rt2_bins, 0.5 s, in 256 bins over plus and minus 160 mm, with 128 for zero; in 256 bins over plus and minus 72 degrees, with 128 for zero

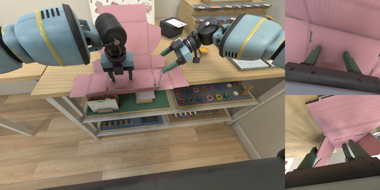R 638 -144 838, -1 79 -62, -100 -2 -1, 88. L 587 43 816, 17 0 -99, 1 -100 0, 65. Base. Camera 228 -8 1161, 59 -7 -80, -11 -99 0

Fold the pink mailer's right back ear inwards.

0 83 132 128 128 128 128 51 128 128 128 128 128 128 105 128 128 128
